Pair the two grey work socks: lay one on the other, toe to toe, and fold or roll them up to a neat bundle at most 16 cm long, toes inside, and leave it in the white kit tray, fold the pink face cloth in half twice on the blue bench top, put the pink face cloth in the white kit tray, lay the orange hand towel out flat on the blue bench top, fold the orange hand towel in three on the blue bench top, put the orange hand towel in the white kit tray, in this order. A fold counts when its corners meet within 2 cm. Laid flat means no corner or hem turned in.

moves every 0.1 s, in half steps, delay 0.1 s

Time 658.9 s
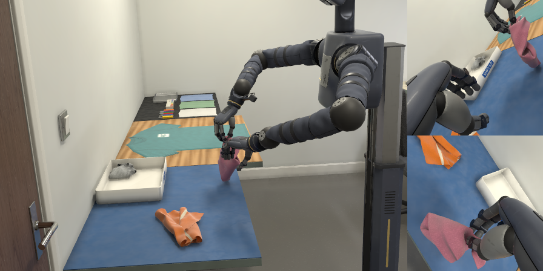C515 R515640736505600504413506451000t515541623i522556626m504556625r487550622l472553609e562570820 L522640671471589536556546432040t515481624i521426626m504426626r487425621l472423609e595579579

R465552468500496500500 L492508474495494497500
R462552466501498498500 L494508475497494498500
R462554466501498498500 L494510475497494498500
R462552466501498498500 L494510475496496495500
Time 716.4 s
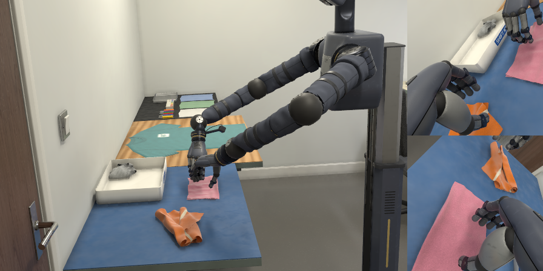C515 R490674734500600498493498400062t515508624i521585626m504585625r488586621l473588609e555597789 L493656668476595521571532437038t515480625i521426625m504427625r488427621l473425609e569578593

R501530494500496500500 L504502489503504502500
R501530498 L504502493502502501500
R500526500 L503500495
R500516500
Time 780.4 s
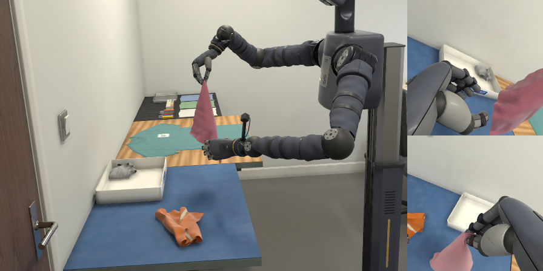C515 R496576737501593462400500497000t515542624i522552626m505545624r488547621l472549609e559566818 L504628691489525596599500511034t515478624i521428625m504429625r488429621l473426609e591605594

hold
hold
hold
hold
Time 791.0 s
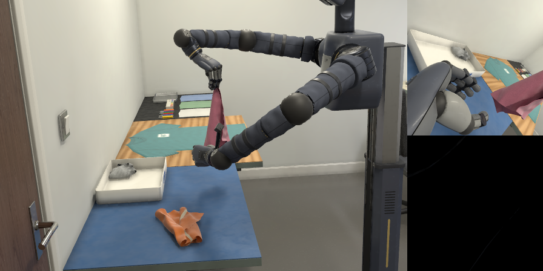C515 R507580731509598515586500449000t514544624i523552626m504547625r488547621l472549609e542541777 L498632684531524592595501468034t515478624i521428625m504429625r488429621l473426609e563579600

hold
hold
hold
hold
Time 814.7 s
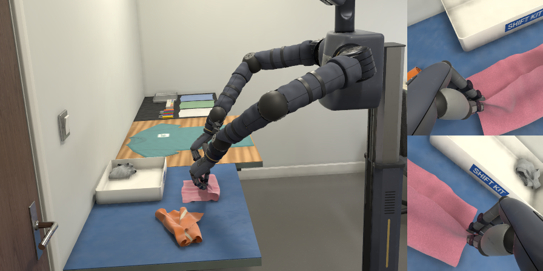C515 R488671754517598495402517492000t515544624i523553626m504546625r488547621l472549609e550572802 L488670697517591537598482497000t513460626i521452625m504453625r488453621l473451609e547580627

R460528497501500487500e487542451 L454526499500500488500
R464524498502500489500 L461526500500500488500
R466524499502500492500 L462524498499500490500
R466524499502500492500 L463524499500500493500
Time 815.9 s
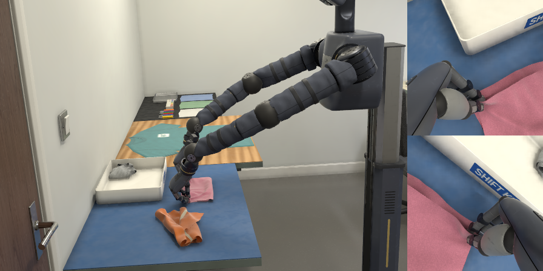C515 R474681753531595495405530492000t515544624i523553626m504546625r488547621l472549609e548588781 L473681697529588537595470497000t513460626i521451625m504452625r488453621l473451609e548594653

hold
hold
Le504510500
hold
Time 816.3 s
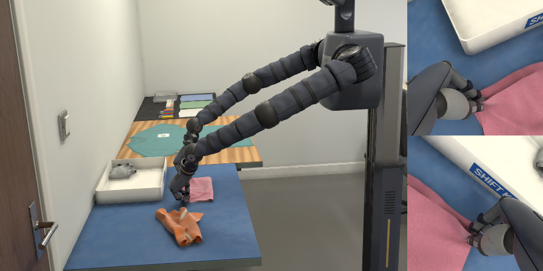C515 R474681753531595496405530492000t515544624i523553626m504546625r488547621l472549609e548588781 L473681697529588537595470497000t513460626i521451625m504452625r488453621l473451609e549595653

Le507516504
hold
Le507518504
L499498502
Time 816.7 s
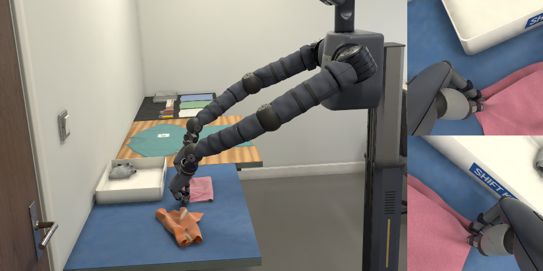C515 R474681753531595496405530493000t515544624i523553626m504546625r488547621l472549609e548588780 L473681697529588537595470497000t513460626i521451625m504452625r488453621l473451609e550598653

Le508514507
hold
Le508514507
Le508514510
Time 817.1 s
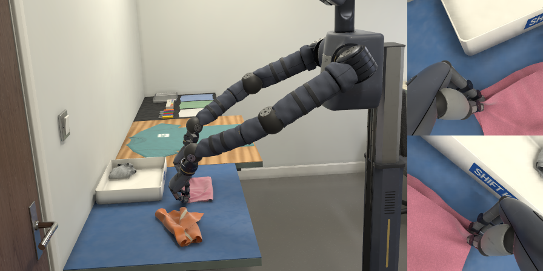C515 R474681753531595496405530493000t515544624i523553626m504546625r488547621l472549609e548588780 L473681697529588537595470497000t513460626i521451625m504452625r488453621l473451609e552600654

Le508514510
hold
L500500500e502508513
R496500500501500498500 L493500500e500494523
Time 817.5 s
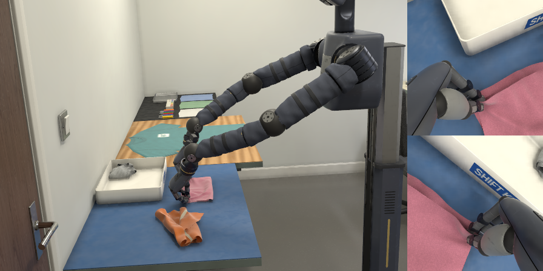C515 R474681753531595496405530492000t515544624i523553626m504546625r488547621l472549609e548588781 L473681697529588537595470497000t513460626i521451625m504452625r488453621l473451609e553602657

R491500499 L488502500499498502500e487478530
R489502498 L482498499500500504500e477454542
R491502499 L491500499500500504500e472444551
L500502504e485464533
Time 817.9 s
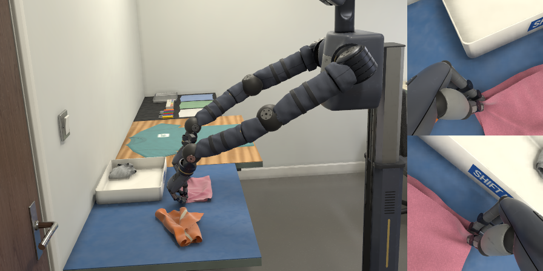C515 R472681753531595496405531493000t515544624i523553626m504546625r488547621l472549609e548590775 L470681697528589537596471497000t513460626i521452625m504452625r488453621l473451609e549594665

L500500500497500501500
hold
hold
hold
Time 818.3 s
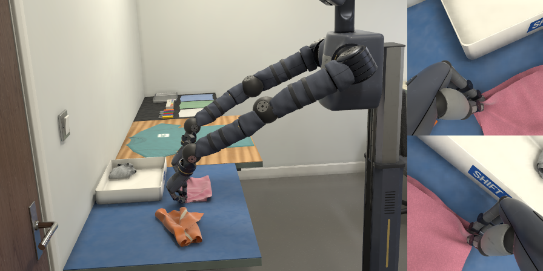C515 R472682753531595496405531493000t515544624i523553626m504546625r488547621l472549609e548590775 L470681697527589536596472497000t513460626i521452625m504452625r488453621l473451609e549593666

L498500499
L492498498501500505500e516538468
L492498498501500510500e530558448
L498500496502500513500e529556450
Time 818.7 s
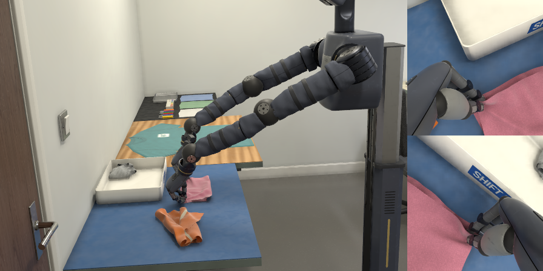C515 R472682753531595496405531493000t515544624i523553626m504546625r488547621l472549609e548590775 L469681697525590536597475497000t513460626i521452625m504452625r488453621l473451609e552600660

L501500498503500515500
L498498499502500517500
L499498502500500512500
hold
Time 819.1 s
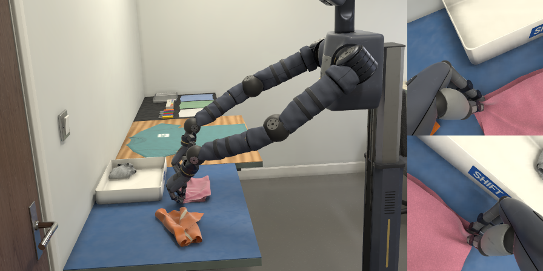C515 R472682753531595496405531493000t515544624i523553626m504546625r488547621l472549609e548590775 L468681696514592537599486497000t513460626i521452625m504452625r488453621l473451609e557608653

hold
hold
Rt502514494i497487495m500499499r500502500l500501500 Lt503480493i499509497m501504498r500498500l499498500
Rt501501498i498498498m499508501r499508501l499507501 Lt502494497i500497500m500494500r499492501l499493501
Rt500485500i499512500m499518501r499518501l499519501 L500500500t502510499i500483501m500486501r499481501l498483501
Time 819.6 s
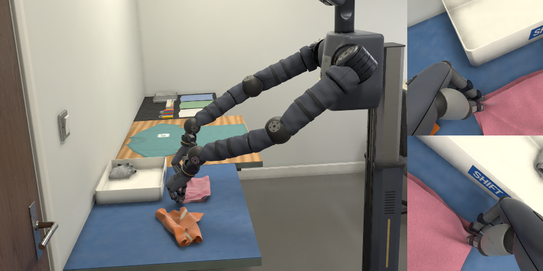C515 R472682753531595496405531493000t514544624i521553626m504547625r488548621l472549609e548590775 L468681697514592537599486497000t513460626i522451625m504452625r488453621l472450609e557608653

Rt501479501i500518500m500521502r499521500l500520500 Lt501518499i499480501m500482500r499478501l500477500
Rt501477501i500518500m500516500r501515500 Lt502521499i498482500m500486499r501486500l501483499
Rt500488500i500510499m501511499r501509499l501507499 Lt500512499i499489499m500488499r501491499
Rt500496500m500505499r501504500l501505499 Lt500504500i500496499m500493500l501497499
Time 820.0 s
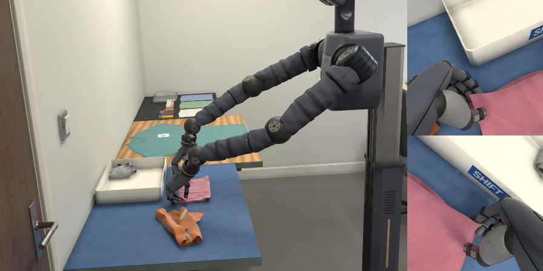C515 R472682753531595496405531493030t515523624i521569626m504567626r487569622l472570610e548590775 L468681697514592537599486497029t515477624i521431626m504434625r487432622l472428609e557608653

Rt500501500
Ll500499500
Rr500501500l500501500
hold
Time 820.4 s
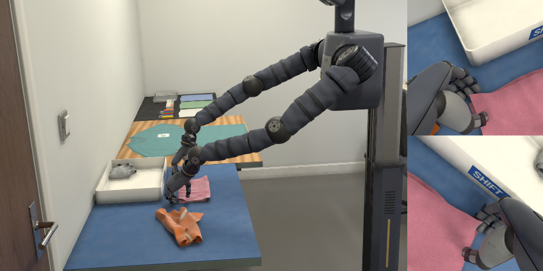C515 R472682753531595496405531493034t515522624i521572625m504571625r488572622l473574609e548590775 L468681697514592537599486497034t515478624i521429625m504429625r488428621l472426609e557608653

hold
R497496512499502502500i500500501 L502496485
R497494526498502503500i500499500 L505490473
R497488533499500506500i500499500 L508486467
R499480530498498511500 L508480470500502504500
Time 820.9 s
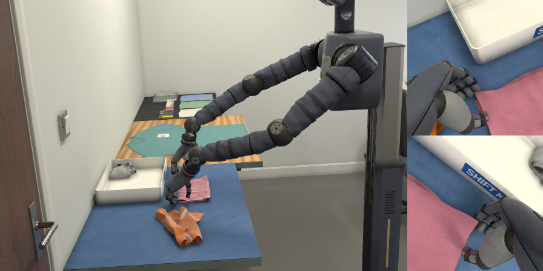C515 R471680758529596495404528493034t515522624i521571625m504571625r488572622l472574609e548589781 L469679692514592537599486497034t515478624i521429625m504429625r488428621l472426609e559610648

R503466527499496518500 L513470473499504509500
R512456523499494522500e508436588 L519456479498506515500
R520444517498492527500e511426585 L529444487494508518500
R528436507498490527500 L536438493492508518500
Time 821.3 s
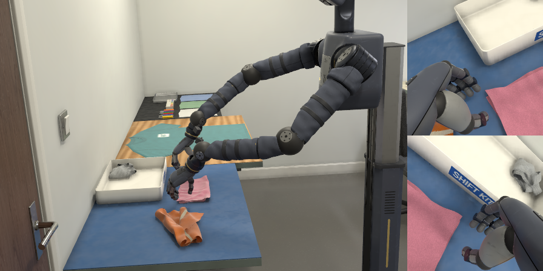C515 R472671763512599496401512489034t515522624i521571625m504571625r488572622l472574609e550576799 L472670687505594534600497493034t515478624i521429625m504429625r488428621l472426609e567615635

R535436488500488523500 L542434504488506516500
R537438473502488520500 L546436513485506514500
R529446471504488516500 L539446516487504511500
R520458477505490512500 L529460514490502508500
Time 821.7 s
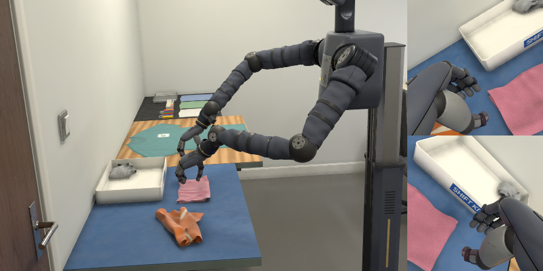C515 R479658759496600498402496480034t515522624i521571625m504571625r488572622l472574609e555568811 L481656688495597524599507489034t515478624i521429625m504429625r488428621l472426609e573618627

R511478485 L516478509494502503500
R503494495499498502500
hold
hold
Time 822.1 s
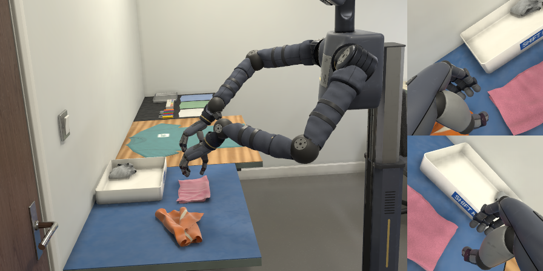C515 R480655757493600498403493477034t515522624i521571625m504571625r488572622l472574609e556567813 L483654689494597522599508489034t515478624i521429625m504429625r488428621l472426609e574618627

hold
Le508514514
R500500500 Le519530534
Le526534547
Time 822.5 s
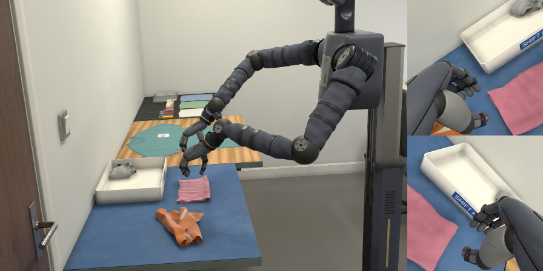C515 R480655757494600498403493477034t515522624i521571625m504571625r488572622l472574609e556568813 L483654689494597522599508488034t515478624i521429625m504429625r488428621l472426609e576621630

Le526532555
L500500500e525530556
Le523526560
Rt500497500i500503500m500503500r500502500l500502500 L503500499t500499500i500501500m500501500r500501500l500501500e522522557
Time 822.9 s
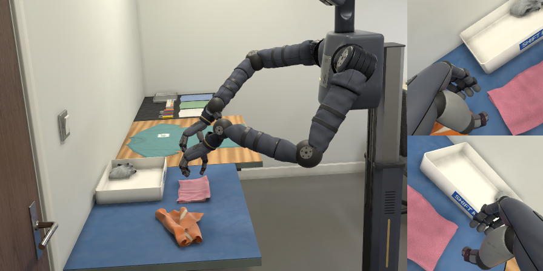C515 R480655757494600498403493477034t515522624i521571625m504571625r488572622l472574609e556568813 L483654689495597522599508488034t515478624i521429625m504429625r488428621l472426609e580626639

R501500491500494500500t500489500i500511500m500511500r500511500l500511500 L518500497501500505500t500495499e535522523
R501504482501486498500t500483500i500517500m500517500r500514500l501514500 L541498494504498514500t500499500e552522475
R502506469501476498500r500514500e480482474 L568498491508498521500e579526444
R501506459501468498500e475476464 L588500489512498528500e611532449
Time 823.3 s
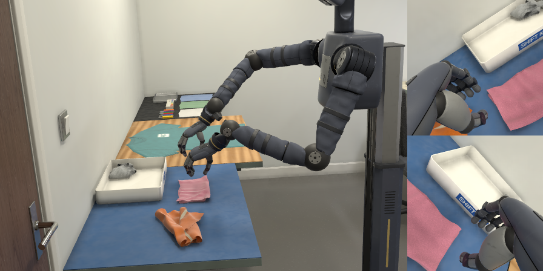C515 R480656755495600498405494470058t515510624i521584626m504584625r488583622l473586609e555567812 L489653689487596524598515489031t515476624i521430625m504430625r488429621l472427609e587631644

R500506456504464498500e476482463 L597500489512498530500
R501510459502464497500e477492461 L599500493512498530500
R499512462501464498500e482502467 L593508496511498532500
R498514464500466500500e489520475 L583514497510498531500
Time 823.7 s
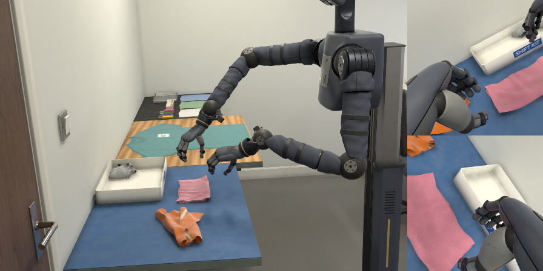C515 R480658744497600498418497443068t515505624i521588625m504588625r488589622l473588609e549563802 L511653687463587532591541494032t515477624i521430625m504430625r488429621l472427609e622637635

R499518462500466500500e503550490 L576520501507498532500
R500520461501464498500 L577528503506498534500
R502524464501464498500 L579534504505498535500
R502524462500462500500 L579536507506498538500
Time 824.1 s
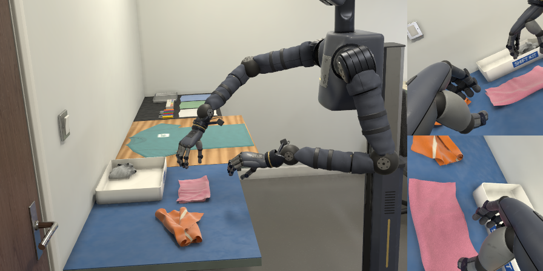C515 R480662737499600498433498425068t515505624i521588625m504588625r488589622l473588609e549573800 L525657687445576535580560497032t515477624i521430625m504430625r488429621l472427609e642635638

R502526462502462501500 L578538506506498538500
R501528463502466501500 L576540505504498537500
R499530469500470500500 L570544506505498535500e535484535
R499534478500476500500 L561550510506500534500e508496521
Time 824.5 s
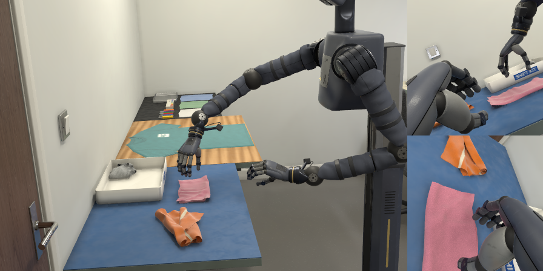C515 R480668728500600498458498409068t515505624i521588625m504588625r488589622l473588609e550587788 L543666689423553536557582501032t515477624i521430625m504430625r488429621l472427609e662629650

R499536486502484501500 L551550511502502532500e491506516
R501536491502488501500 L542544511503504527500e477512507
R500532496500492500500 L530534508502504520500e475512495
R502532497 L516520505500502512500e481510489
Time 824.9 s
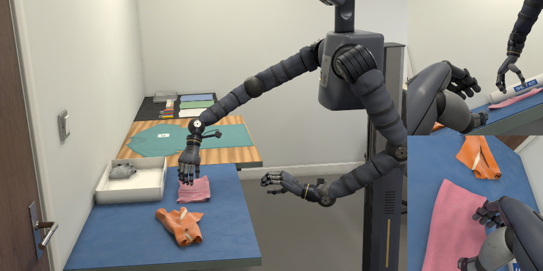C515 R480676726500600499467499406068t515505624i521588625m504588625r488589622l473588609e550594779 L553674691415536539539592501032t515477624i521430625m504430625r488429621l472427609e659630652

R501532498 L506508501
R498530499
R498522499
R500510500
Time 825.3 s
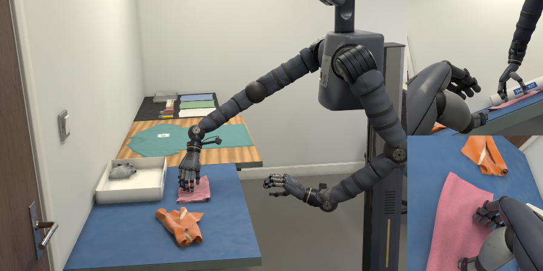C515 R481682725500600498467499406068t515505624i521588625m504588625r488589622l473588609e551597771 L554675691414534539537593501032t515477624i521430625m504430625r488429621l472427609e658631651

hold
hold
hold
R500500500
hold
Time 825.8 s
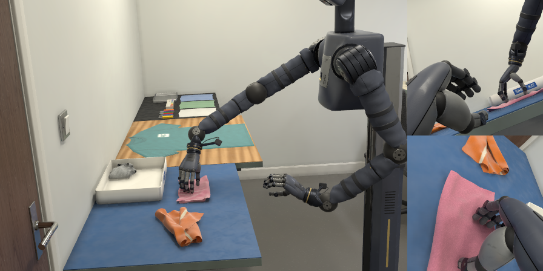C515 R480683726500600499467499406068t515505624i521588625m504588625r488589622l473588609e551597771 L554675691414534539537593501032t515477624i521430625m504430625r488429621l472427609e658631651

R501504498
R500506500
R500506500
hold
